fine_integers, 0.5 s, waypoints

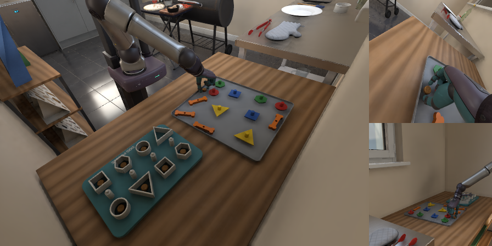R 458 181 21, -1 0 -100, 4 100 0, 18, tips 15 24 125, 15 70 126, 6 43 74, -10 40 66, -21 39 60. Base. Camera 1000 -356 564, -56 41 -72, 64 77 -7
45811,18135,2083,-596,-31347,11,1787,1474,2354,12490,1548,6970,12556,614,4311,7427,-998,4018,6570,-2112,3910,5979,0,0,0

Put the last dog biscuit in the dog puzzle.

45792,18190,1868,-593,-31354,11,867,1464,3040,12391,1450,6453,12554,605,4325,7452,-1002,4018,6518,-2157,3913,5904,-11,-11,0
